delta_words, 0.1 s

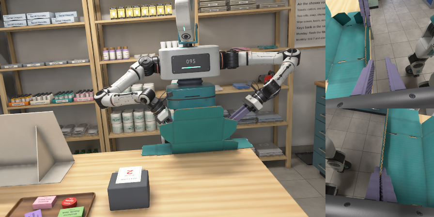R 68 463 1344, 62 79 1, 1 0 -100, 3. L 292 426 1385, -79 62 -1, -1 -1 100, 28. Base. Camera 497, -2 23 97, 100 7 0

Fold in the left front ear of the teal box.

R right 0 tipaway 0 close 3 L left 6 down 18 away 7 tipnear 1 tipleft 3 open 12
